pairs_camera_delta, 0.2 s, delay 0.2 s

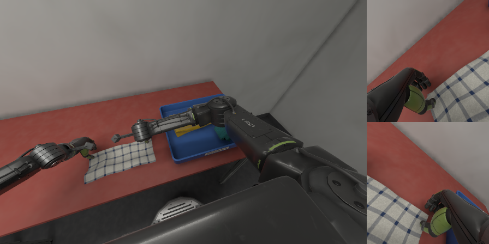R -196 83 666, -1 63 78, -31 -74 60, 33, tips 15 23 124, 21 71 125, 4 70 125, -13 71 122, -27 72 109. L -444 149 613, -1 63 77, 31 74 -60, 32, tips 15 -23 124, 21 -70 125, 4 -71 125, -12 -70 122, -27 -72 109. Base. Camera 609, 0 -62 -78

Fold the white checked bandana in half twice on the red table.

R: position x=+2 y=-14 z=-26 rotation rx=+0.0 ry=-0.1 rz=+0.0 grip=+1 thumb thumb_x=+0 thumb_y=+0 thumb_z=+0 index index_x=+0 index_y=-1 index_z=+0 middle middle_x=+0 middle_y=+0 middle_z=+0 ring ring_x=+0 ring_y=+0 ring_z=+0 little little_x=-1 little_y=+0 little_z=+0 | L: position x=+1 y=-13 z=-25 grip=+1 thumb thumb_x=+0 thumb_y=+1 thumb_z=+0 index index_x=+0 index_y=+0 index_z=+0 middle middle_x=+0 middle_y=+1 middle_z=+0 ring ring_x=+0 ring_y=+0 ring_z=+0 little little_x=+0 little_y=+0 little_z=+0 | base forward=+0 left=+0 turn_left=+0.0
